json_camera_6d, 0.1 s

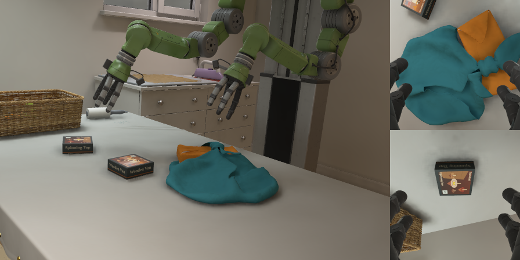R -307 -92 1241, -49 87 7, 30 24 -92, 118, tips 18 -67 147, 18 67 147, -18 67 147, -18 -67 147. L 79 -65 1163, -45 89 -3, 25 16 96, 118, tips 18 67 147, 18 -66 147, -18 -66 147, -18 66 147. Camera 1123, 7 -97 -23
{"right": {"position": [-0.307, -0.092, 1.241], "rotation": [0.817, 0.435, 0.380, 0.300, 0.241, -0.923], "gripper": 0.118, "thumb": [0.018, -0.067, 0.147], "index": [0.018, 0.067, 0.147], "middle": [-0.018, 0.067, 0.147], "ring": [-0.018, -0.067, 0.147]}, "left": {"position": [0.079, -0.065, 1.163], "rotation": [-0.860, -0.420, 0.291, 0.247, 0.157, 0.956], "gripper": 0.118, "thumb": [0.018, 0.067, 0.147], "index": [0.018, -0.066, 0.147], "middle": [-0.018, -0.066, 0.147], "ring": [-0.018, 0.066, 0.147]}}

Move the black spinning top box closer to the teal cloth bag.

{"right": {"position": [-0.307, -0.090, 1.242], "rotation": [0.817, 0.434, 0.380, 0.300, 0.242, -0.923], "gripper": 0.118, "thumb": [0.018, -0.067, 0.147], "index": [0.018, 0.067, 0.147], "middle": [-0.018, 0.067, 0.147], "ring": [-0.018, -0.067, 0.147]}, "left": {"position": [0.078, -0.063, 1.164], "rotation": [-0.860, -0.420, 0.291, 0.247, 0.157, 0.956], "gripper": 0.118, "thumb": [0.018, 0.067, 0.147], "index": [0.018, -0.067, 0.147], "middle": [-0.018, -0.067, 0.147], "ring": [-0.018, 0.067, 0.147]}}
